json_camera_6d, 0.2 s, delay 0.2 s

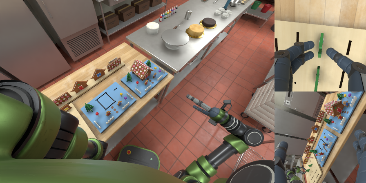R 285 52 582, -57 -45 69, 60 35 72, 126, tips 0 -75 146, 12 74 147, -12 74 147. L -611 332 781, -10 67 73, -69 -58 44, 24, tips 0 21 145, 12 -20 147, -12 -20 147. Base. Camera 1773, 0 -51 -86
{"right": {"position": [0.285, 0.052, 0.582], "rotation": [0.567, -0.821, -0.068, 0.598, 0.353, 0.719], "gripper": 0.126, "thumb": [0.000, -0.075, 0.146], "index": [0.012, 0.074, 0.147], "middle": [-0.012, 0.074, 0.147]}, "left": {"position": [-0.611, 0.332, 0.781], "rotation": [-0.719, 0.460, -0.521, -0.687, -0.581, 0.436], "gripper": 0.024, "thumb": [0.000, 0.021, 0.145], "index": [0.012, -0.020, 0.147], "middle": [-0.012, -0.020, 0.147]}, "base": [0.000, 0.000, 0.000]}

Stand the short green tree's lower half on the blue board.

{"right": {"position": [0.285, 0.052, 0.582], "rotation": [0.567, -0.821, -0.069, 0.598, 0.353, 0.720], "gripper": 0.126, "thumb": [0.000, -0.075, 0.146], "index": [0.012, 0.074, 0.147], "middle": [-0.012, 0.074, 0.147]}, "left": {"position": [-0.610, 0.351, 0.813], "rotation": [-0.719, 0.460, -0.521, -0.687, -0.582, 0.435], "gripper": 0.023, "thumb": [0.000, 0.021, 0.145], "index": [0.012, -0.020, 0.147], "middle": [-0.012, -0.020, 0.147]}, "base": [0.000, 0.000, 0.000]}
